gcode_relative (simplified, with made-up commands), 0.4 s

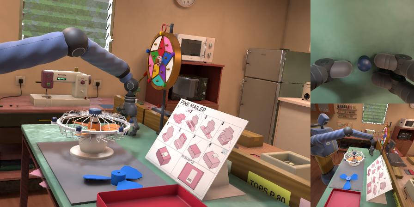R 873 255 862, 0 0 -100, -52 85 0, 29, tips 0 -26 158, 15 26 160, -15 25 160. Base. Camera 639 -1498 1333, 20 97 -16, 98 -19 10

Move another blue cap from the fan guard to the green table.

G91 G1 X-1.0 Y-11.3 Z70.6 A0.1 B0.0 C-1.4 S33.8
